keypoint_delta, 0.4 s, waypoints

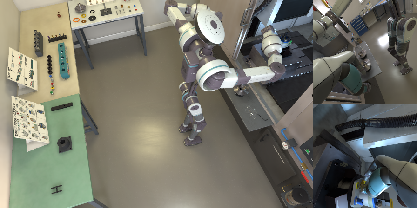R 1034 1511 1622, 66 74 -16, 24 0 97, 5, tips 21 40 153, 23 77 154, 9 54 90. L 532 1592 1706, 4 100 2, -34 -1 94, 19, tips 22 -31 153, 23 -85 155, 9 -55 93. Base. Camera 1805, -4 84 53, 100 5 0

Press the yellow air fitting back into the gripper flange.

R500500500499501495501501504t500496500i500504500m500500500 L500500500502500496499500504t500500500i500500500m500500500 B500500500
